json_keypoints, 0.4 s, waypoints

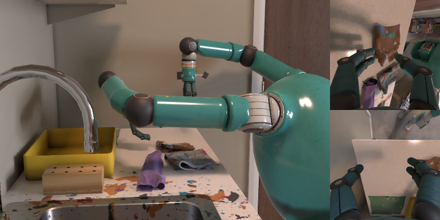R 506 -42 127, -1 1 -100, -73 69 1, 99, tips 0 -59 146, 12 57 147, -12 58 147. L 468 229 73, -45 -47 -76, -52 -55 65, 46, tips 0 32 145, 12 -31 147, -12 -31 146. Base. Camera -451 1310 412, 61 -77 -18, -78 -62 -1
{"right": {"points": [507.5, -43.2, 247.1, 549.4, -83.3, 126.3, 462.6, -1.7, 127.9], "thumb": [0.0, -58.7, 145.7], "index": [11.5, 57.4, 146.6], "middle": [-11.5, 57.8, 146.7]}, "left": {"points": [521.3, 285.5, 164.2, 450.6, 210.7, 94.4, 484.8, 246.8, 51.7], "thumb": [0.0, 32.0, 145.4], "index": [11.5, -30.6, 146.6], "middle": [-11.5, -30.6, 146.4]}, "base": [0.0, 0.0, 0.000]}

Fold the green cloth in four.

{"right": {"points": [507.2, -43.1, 246.9, 549.2, -83.2, 126.1, 462.2, -1.5, 127.7], "thumb": [0.0, -58.4, 145.6], "index": [11.5, 57.2, 146.5], "middle": [-11.5, 58.2, 146.7]}, "left": {"points": [494.1, 271.0, 221.6, 449.5, 206.8, 124.2, 485.5, 259.8, 97.5], "thumb": [0.0, 34.0, 145.3], "index": [11.5, -33.1, 146.5], "middle": [-11.5, -32.7, 146.3]}}
